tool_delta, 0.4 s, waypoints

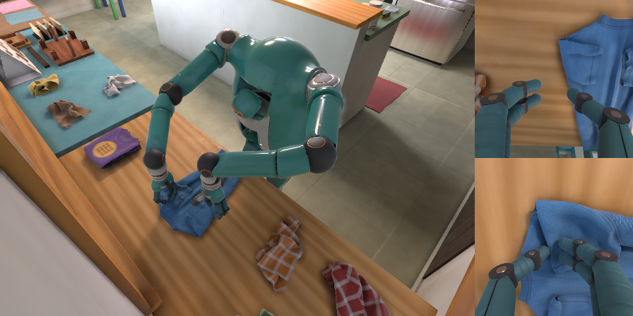R -283 954 640, 1 100 -1, 65 0 76, 12, tips 0 -15 145, 12 15 146, -12 14 146. L -83 849 527, 0 100 0, -68 0 73, 36, tips 0 27 145, 12 -26 147, -12 -26 147. Base. Camera 1761, 0 74 67, 100 0 0

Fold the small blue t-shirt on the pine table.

R500500500500500500498t500503499i500500500m500500500 L500500500500500500499t500501500i500500500m500499500 B501500500
